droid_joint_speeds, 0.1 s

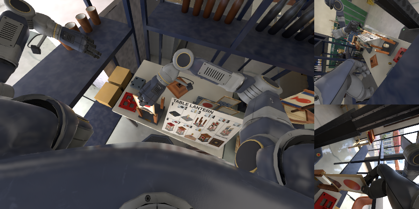R joints 21 68 -82 103 110 -69 -103, 288 99 368, 12 58 -81, -97 25 4, 0, tips 16 37 125, 25 52 126, 7 52 126, -10 42 58, -22 41 52. L joints 71 85 -81 61 128 -92 -128, 502 400 402, 47 -18 -87, 35 94 0, 36, tips 15 -21 124, 24 -72 125, 7 -72 126, -10 -40 66, -21 -39 60. Torso joints 749. Base. Head 8 67. Camera 91 10 806, 38 5 -92, 14 -99 0

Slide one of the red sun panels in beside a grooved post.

[-0.02, -0.04, -0.03, -0.02, -0.04, 0.03, -0.02, 1.00, 0.000, 0.000, 0.000, 0.000, 0.000, 0.000, 0.000, 0.000, 0.000, 0.000, 0.000, 0.000, 0.000, 0.000, 0.000, 0.00, 0.00, 0.00, 0.00, 0.00, 0.00, 0.00, 0.63, 0.000, 0.000, 0.000, 0.000, 0.000, 0.000, 0.000, 0.000, 0.000, 0.000, 0.000, 0.000, 0.000, 0.000, 0.000, 0.000, 0.000, 0.000, 0.00, 0.00, 0.00]
